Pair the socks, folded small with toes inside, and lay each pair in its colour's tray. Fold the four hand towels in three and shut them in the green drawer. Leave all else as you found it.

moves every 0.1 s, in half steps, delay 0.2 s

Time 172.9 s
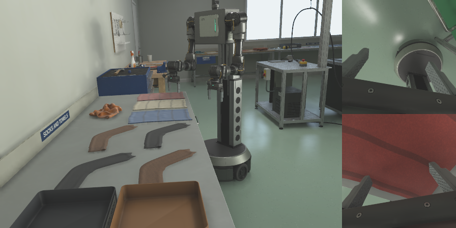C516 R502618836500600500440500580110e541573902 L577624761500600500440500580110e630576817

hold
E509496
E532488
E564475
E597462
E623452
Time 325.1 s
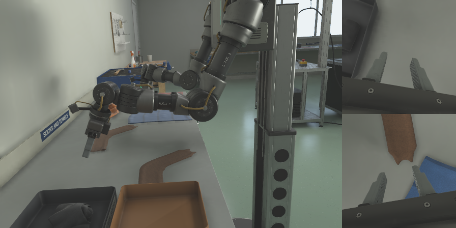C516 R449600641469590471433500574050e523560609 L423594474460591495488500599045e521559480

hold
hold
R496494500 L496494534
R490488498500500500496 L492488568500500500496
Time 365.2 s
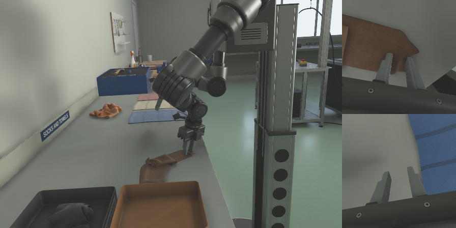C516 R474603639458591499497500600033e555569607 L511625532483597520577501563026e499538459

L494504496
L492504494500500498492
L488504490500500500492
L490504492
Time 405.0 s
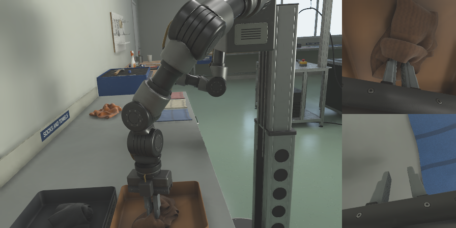C516 R474603639458591499497500600033e555569607 L480621419503600500597497477010e513500412

hold
hold
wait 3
L500506498500500500511
hold
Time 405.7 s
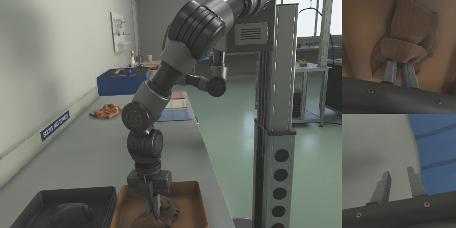C516 R474603639458591499497500600033e555569607 L480622419503600500597497477010e513501412

hold
L502502500
L502502500500500500511
L502506500
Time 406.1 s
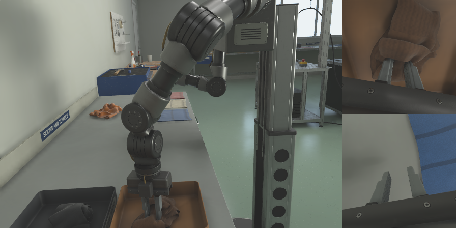C516 R474603639458591499497500600033e555569607 L480622419503600500597497477021e513501412

hold
L500506500
L502506500500500500511
L502506500
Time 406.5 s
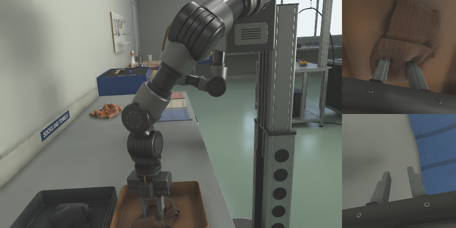C516 R474603639458591499497500600033e555569607 L480622419503600500597497477032e513501412

L502506500
L502508500
L502508500500500500512
hold
hold
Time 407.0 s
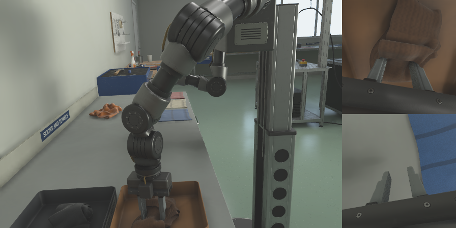C516 R474603639458591499497500600033e555569607 L480623419503600500597497477042e512501413

L502508500
hold
hold
L500484500
L502466500
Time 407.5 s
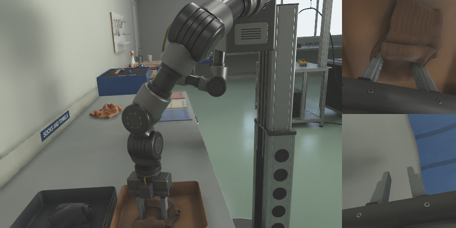C516 R474603639458591499497500600033e555569607 L480623419502600500597498477053e512502413

L502456500500500502500
L502452500
L502448500500500502500
L500448500500500502500
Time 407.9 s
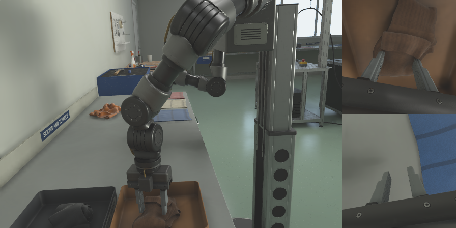C516 R474603639458591499497500600033e555569607 L480617419502600500597498477054e514498410

L500448500
L498454500
L498470500
hold
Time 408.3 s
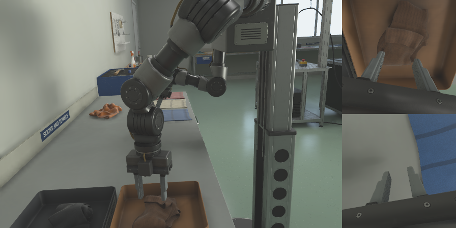C516 R474603639458591499497500600033e555569607 L481606419501600500597499477054e519491406

L500498502
hold
L500500500500500502500
hold
L502500500
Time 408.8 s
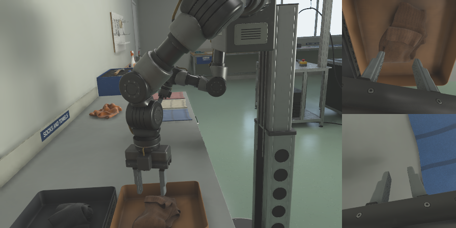C516 R474603639458591499497500600033e555569607 L480603419501600500597499477054e520489405

hold
L500502500500498500494
L500508500
L502512500
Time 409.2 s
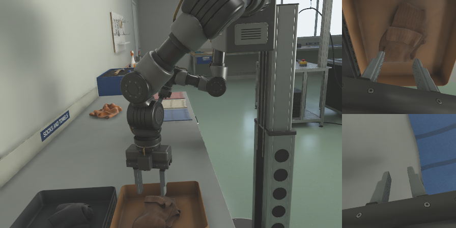C516 R474603639458591499497500600033e555569607 L480603419500600500597500477054e521489405

L502512500500498500500
L502512500
L502512502
L502512502500498500500
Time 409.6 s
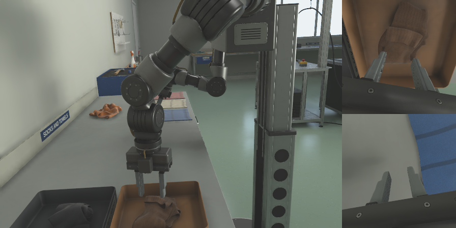C516 R474603639458591499497500600033e555569607 L481605419500600500598500478048e520490405

L500510500
L500512500
L502512500500498500494
L502512500
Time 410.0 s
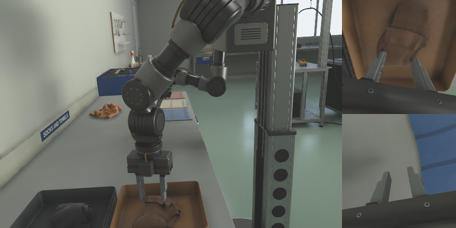C516 R474603639458591499497500600033e555569607 L481608419500600500598500480048e519492406

L500510500
L500512500500498500500
L502512500e490502506
L502512500500498500500e490502506
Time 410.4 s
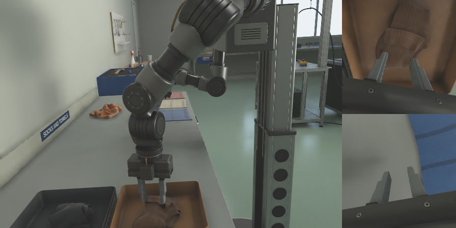C516 R474603639458591499497500600033e555569607 L481610419500600500598500481042e519493406

L500512500500498500500e496506504
L502512500e500510502
L500510500500498500500e496508504
L500510500
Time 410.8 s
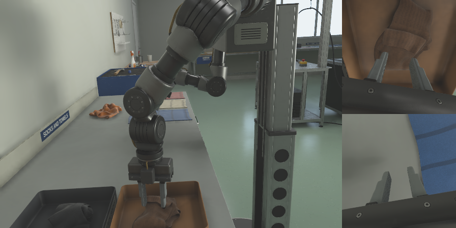C516 R474603639458591499497500600033e555569606 L481612419500600500598500482042e517494407

L500512500500498500500
L502514502
L500512502
L500512500
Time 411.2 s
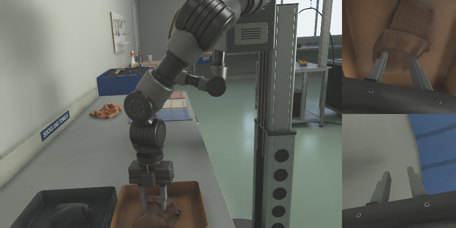C516 R474603639458591499497500600033e554569606 L481615419500600500599500483042e517496408

L500510500498498500497
L500512500
L500512500500498500500
L500512500
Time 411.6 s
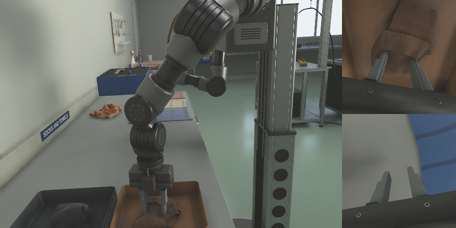C516 R474603639458591499497500600033e554569606 L481618419500600500599500484042e516498409

L500512500500498500500
L500512500
L500512500500498500500
L500508500
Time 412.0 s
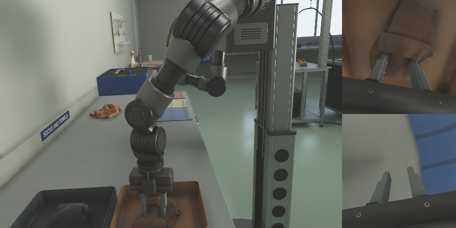C516 R474603639458591499497500600033e555569606 L481620419501600500599499485039e515499410

hold
L500500500
hold
hold
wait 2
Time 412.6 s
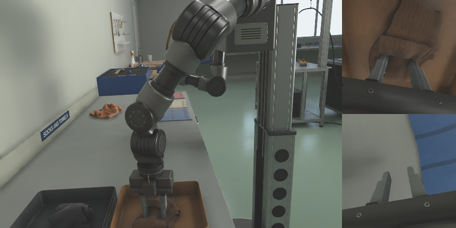C516 R474603639458591499497500600033e554569606 L481622419501600500599499486039e515501411

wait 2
L500502508
L500502516
L500500520
L498500520
L498500522
L500502520
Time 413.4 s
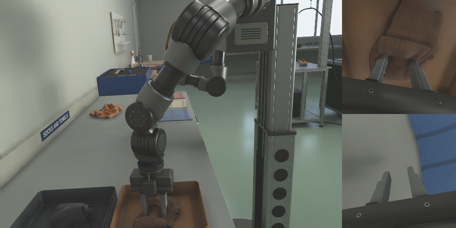C516 R474603639458591499497500600033e554569606 L481622421501600500599499486039e515501411

L500502520
L500502520
L500500520500500502500
L500500520
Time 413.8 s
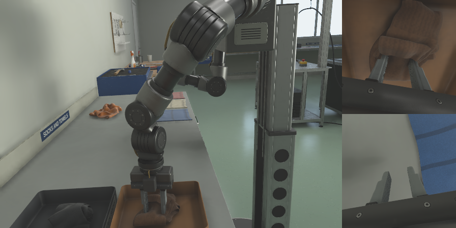C516 R474603639458591499497500600033e554569606 L481622425500600500599499486039e514501412

L500502520
L498502520
hold
hold
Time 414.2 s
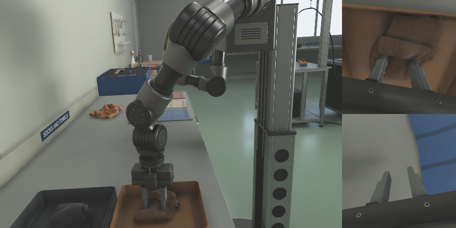C516 R474603639458591499497500600033e554569606 L481622429500600500599500486039e513501412

hold
L500482502
L500462502502500500500
L500450500
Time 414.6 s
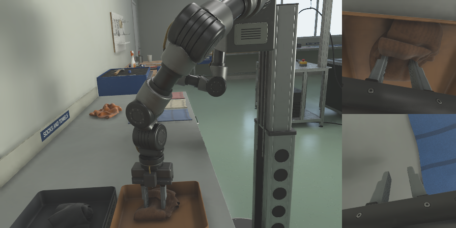C516 R474603639458591499497500600033e554569606 L481622431500600500599500486039e513502413

L502450500
L502450500
L500450500
L500450498e508466488
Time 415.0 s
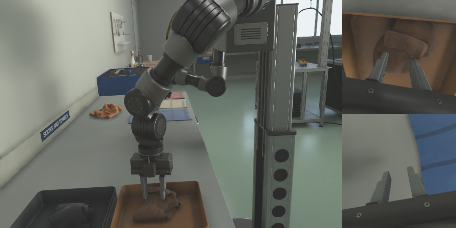C516 R474603639458591499497500600033e554569606 L481613431500600500599500486039e515496409

L498452500
L500468500
hold
hold
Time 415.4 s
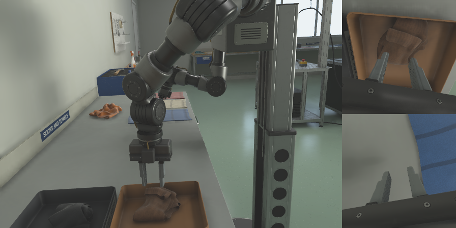C516 R474603639458591499497500600033e554568606 L481603431499600500599501486039e518490406

hold
L482496498504486500500
L466492498508472502500
L458490498508464502500
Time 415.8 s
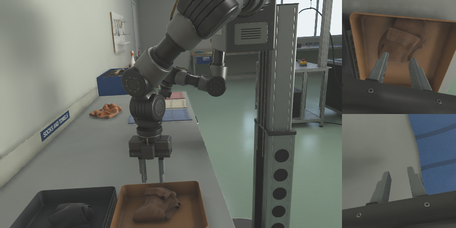C516 R474603639458591499497500600033e554568606 L481601431500600500599500486039e518489406

L460492498508464502500
L458494496508464502500
L458496496510464504497
L460496498510464502500
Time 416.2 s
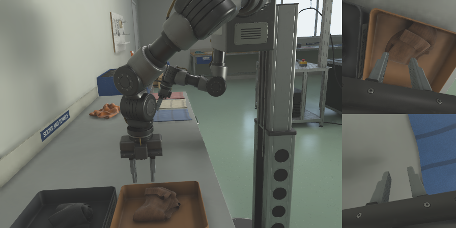C516 R474603639458591499497500600033e554568606 L474600430498600505600502505039e517489407

L460496498508464502500
L458496498508464504500
L458498498508464504500
L460498498508464502500
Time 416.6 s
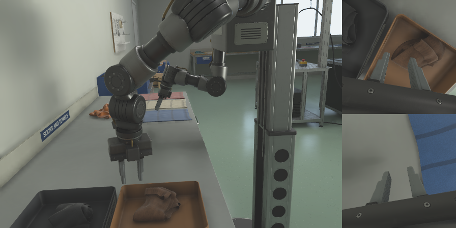C516 R474603639458591499497500600033e554568606 L465599429494599511594502534036e515491408

L460498498510464502500
L458498496510464504500
L460500496508464504500
L460502498506464506500e490506508
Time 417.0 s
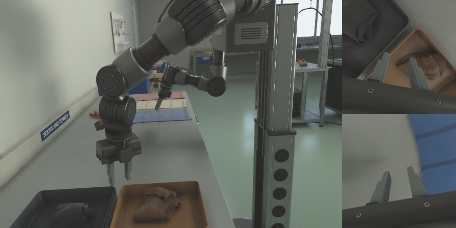C516 R474603639458591499497500600033e554568606 L456598429489598515582501557036e513493410

L458502498504464508500
L458502496502464508500
L458506496502464508500
L458510496502464510500
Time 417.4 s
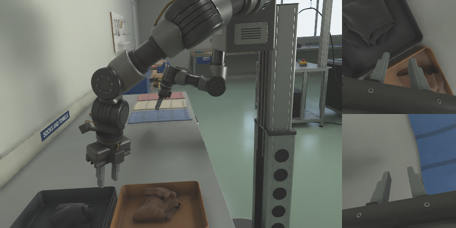C516 R474603639458591499497500600033e554568606 L448599428481597516565500576036e511495411

L460512496504462510500
L460514494504462510500
L458514496502462510500
L460518496502464510500
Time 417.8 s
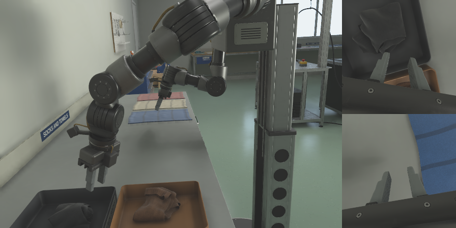C516 R474603639458591499497500600033e554568606 L440601427472595512543502590036e510498413

L460518496502464510500
L460520496502464508500
L462522496502462508500
L462522496504462510500
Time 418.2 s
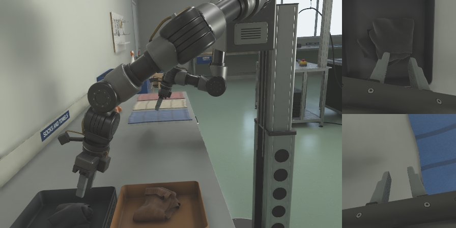C516 R474603639458591499497500600033e554568606 L431604426463593505518502598036e508504417

L464522496502466510500
L476514496500478506500
hold
hold
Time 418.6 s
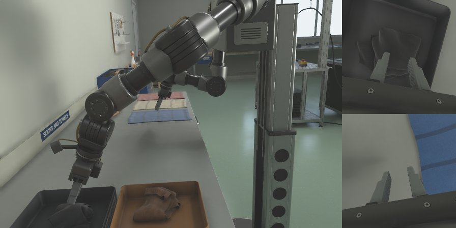C516 R474603639458591499497500600033e554568606 L423609425458591497492500600036e504510423

hold
hold
L500502500
L500506500
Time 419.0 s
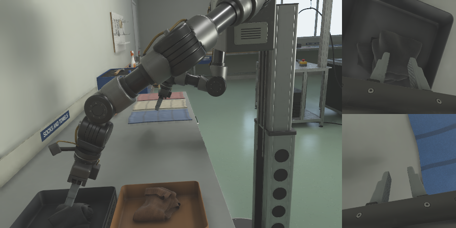C516 R474603639458591499497500600033e554568606 L422609425457590495488500599036e503511424

L500510502
L500512500
L500512500
L502512500
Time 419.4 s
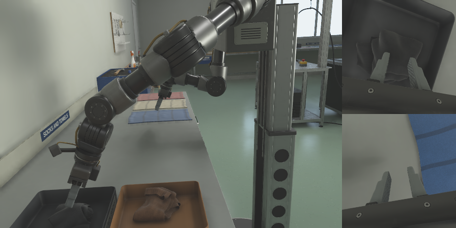C516 R474603639458591499497500600033e554568606 L422611425457590495488500599036e503512425

L502512500
L500512500
L500512500
L500512500500500502497e496502504
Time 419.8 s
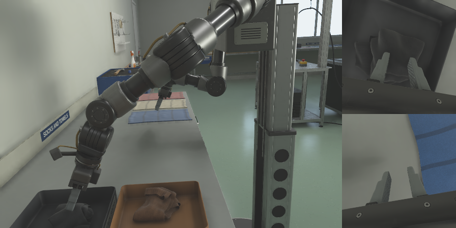C516 R474603639458591499497500600033e554568606 L422613425457590495488500599036e503513426

L500512500
L500510500
L502512500
L500512500
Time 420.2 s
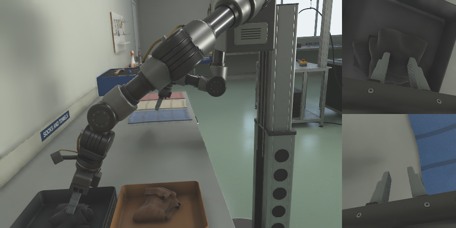C516 R474603639458591499497500600033e555569607 L422616425456590495488500599033e502514427

L500512500
L500512500
L502514500
L502514500
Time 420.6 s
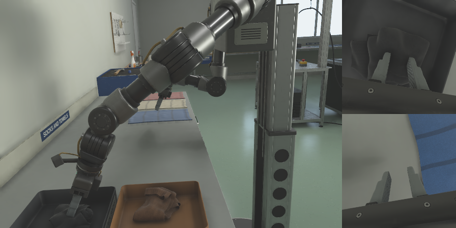C516 R474603639458591499497500600033e555569607 L422618425456590495488500599033e502516429

L502514500
L500496500
hold
hold
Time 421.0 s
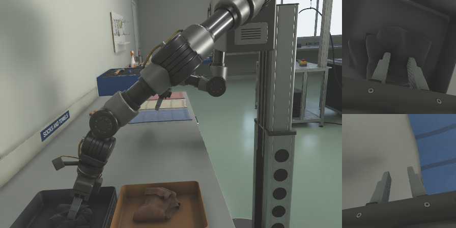C516 R474603639458591499497500600033e555569607 L422620425456590495488500599033e501518431

hold
hold
hold
L500502492
L502502484
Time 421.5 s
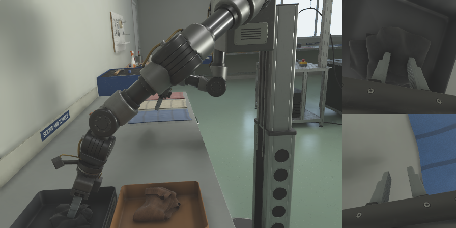C516 R474603639458591499497500600033e555569607 L422619425456590495488500599033e501517430

L502502478
L500500476
L500500478
L500500480
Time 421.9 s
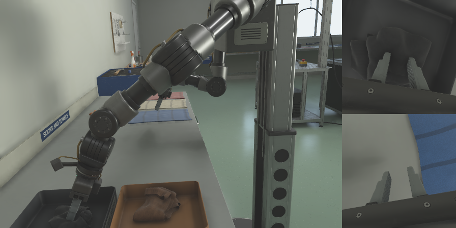C516 R474603639458591499497500600033e555569607 L423619422456590495488500599033e502517430

L500502478500498500500
L500502480
L502502480
L502500478
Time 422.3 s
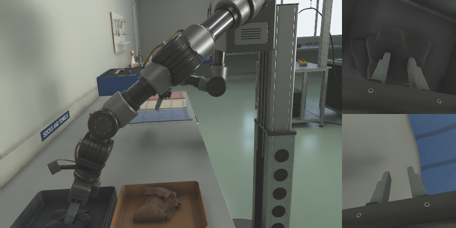C516 R474603639458591499497500600033e555569607 L423619418456590495488500599033e502518430

L500500478
L500500478
L500502480
L500502482
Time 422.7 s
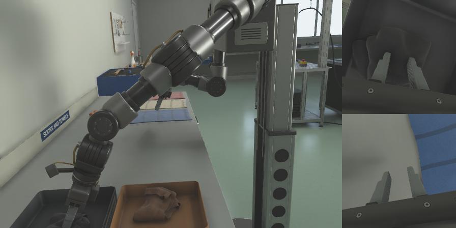C516 R474603639458591499497500600033e555569607 L423619413456590495488500599033e501518431

L500502488
L500500494
hold
hold
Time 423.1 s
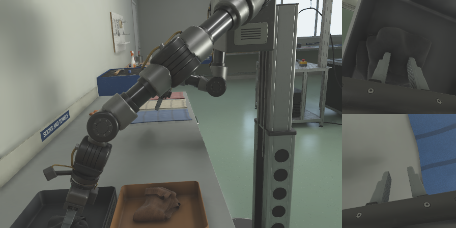C516 R474603639458591499497500600033e555569607 L423619410456590495488500599033e501519432

hold
L500470500
L500438500
L500422498
L500428500e514444456
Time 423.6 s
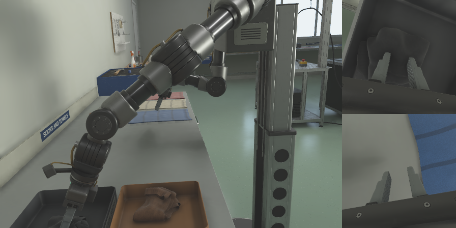C516 R474603639458591499497500600033e555569607 L423615410456590494487500599033e501517430

L500442500
L500458502502502498500
L502476504
L502488506
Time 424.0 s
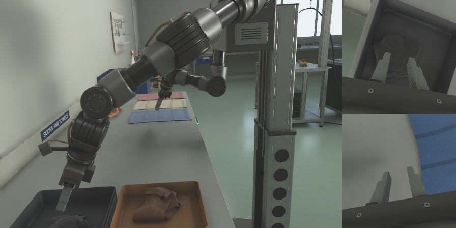C516 R474603639458591499497500600033e554569606 L423603410456590494487500599033e505506420

L508496508500502500500
L512496514
L518496520500502500500
L522496526500502500500
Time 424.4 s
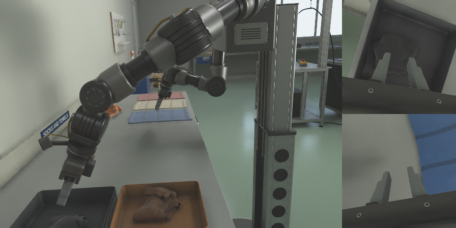C516 R474603639458591499497500600033e554569606 L424600411457590495489500599033e506504418

L526496530
L528496534500504498500
L534496538
L536496544
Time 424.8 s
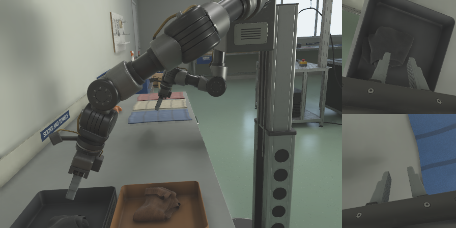C516 R474603639458591499497500600033e554569606 L429599417457590496490500600033e510503414

L540498546500502500500
L542498552
L548498556502502500500
L550498560502504500497e516494488
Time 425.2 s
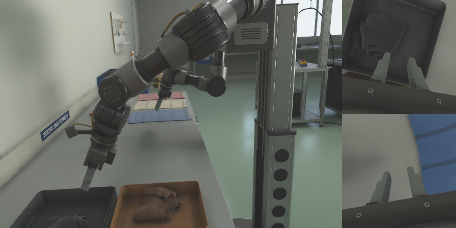C516 R474603639458591499497500600033e554569606 L436598426457590496492500600033e515501411

L552498562
L554498568
L559498572500502498500
L561500574500504498500
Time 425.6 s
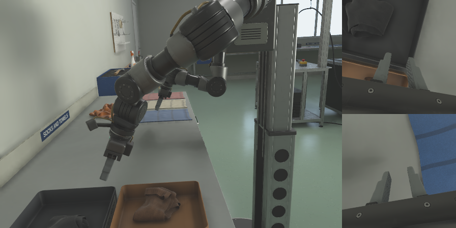C516 R474603639458591499497500600033e555569607 L446598438457590498494500600030e519501408

L565500576
L567500578
L569500584500502500500e488516512
L565500580
